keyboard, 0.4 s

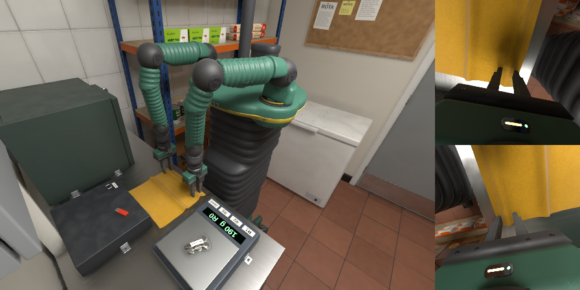R -244 728 791, 0 100 0, -68 0 -73, 29. L -78 728 638, 0 100 0, 68 0 73, 29. Base. Camera 742, 2 58 82, 100 -4 0

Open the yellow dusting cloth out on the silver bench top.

R> d5 r1 w6 z16 L> d7 w5 z16
